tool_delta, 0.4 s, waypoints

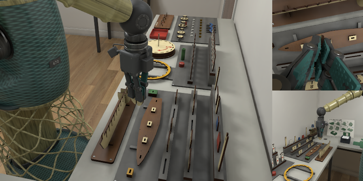R -3 435 627, 0 100 -1, 65 0 76, 4. Base. Camera 591, -1 56 83, 100 1 0

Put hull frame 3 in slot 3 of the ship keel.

R604546528499501446496 B500500500
